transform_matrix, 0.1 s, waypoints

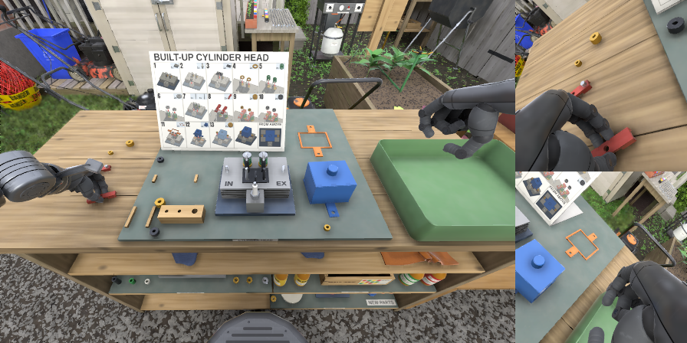R 369 -328 245, 0 -1 -100, 97 26 0, 16, tips 18 25 106, 17 68 108, 6 43 74, -10 40 66, -22 39 59. L 423 440 19, 0 0 -100, -94 -33 0, 11, tips 15 -34 124, 24 -60 125, 7 -59 125, -10 -41 57, -21 -40 52. Base. Head 0 45. Camera 70 -1 495, 68 0 -73, 0 -100 0
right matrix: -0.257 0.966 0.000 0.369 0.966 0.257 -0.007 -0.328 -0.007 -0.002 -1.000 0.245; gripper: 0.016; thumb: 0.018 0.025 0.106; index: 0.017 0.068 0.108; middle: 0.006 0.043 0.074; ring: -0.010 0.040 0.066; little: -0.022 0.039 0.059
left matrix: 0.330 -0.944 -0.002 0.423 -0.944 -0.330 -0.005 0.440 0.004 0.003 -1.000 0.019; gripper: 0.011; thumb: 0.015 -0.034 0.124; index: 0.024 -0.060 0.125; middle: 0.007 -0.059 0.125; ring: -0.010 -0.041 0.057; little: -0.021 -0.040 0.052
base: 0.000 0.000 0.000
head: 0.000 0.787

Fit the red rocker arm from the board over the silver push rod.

right matrix: -0.264 0.964 -0.006 0.369 0.964 0.264 -0.001 -0.328 0.000 -0.006 -1.000 0.245; gripper: 0.015; thumb: 0.018 0.025 0.108; index: 0.018 0.068 0.108; ring: -0.010 0.039 0.066; little: -0.021 0.039 0.058
left matrix: 0.329 -0.944 0.002 0.423 -0.944 -0.329 -0.008 0.435 0.008 0.001 -1.000 0.047; gripper: 0.000; thumb: 0.017 -0.050 0.118; index: 0.023 -0.051 0.122; middle: 0.006 -0.050 0.121; little: -0.021 -0.041 0.052
head: 0.010 0.787
